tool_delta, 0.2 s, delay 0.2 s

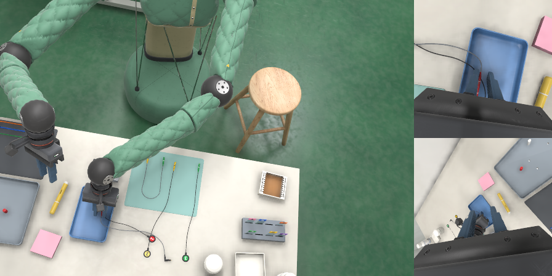R -292 1198 392, 3 87 -48, -78 32 54, 33. L -158 1444 343, -6 91 -42, -99 0 14, 19. Camera 1465, 14 90 41, 99 -15 0

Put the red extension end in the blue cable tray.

R500500500 L503499490500500500500
